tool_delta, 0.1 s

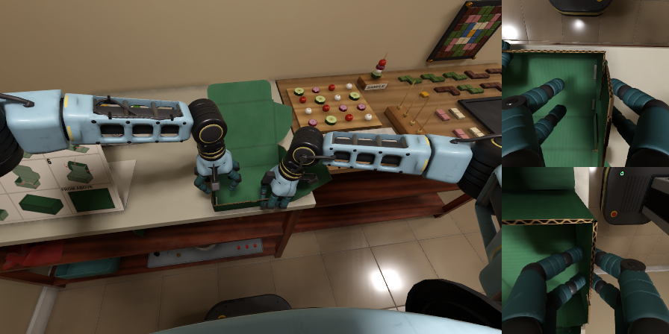R 51 557 279, -30 95 -10, 14 -6 -99, 0, tips 18 -8 129, 19 4 129, -19 7 130, -19 -6 129. L -86 507 308, 0 100 0, -99 -1 -14, 48, tips 19 32 131, 19 -32 131, -19 -32 131, -19 32 131. Base. Head -7 55. Camera 604, 0 81 58, 100 0 0

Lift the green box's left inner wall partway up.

R503499509499500500500t500522488i500468476m500466475r500533476 L499490501493500500499t499499500i500500500m500500500r500499500 B500500500
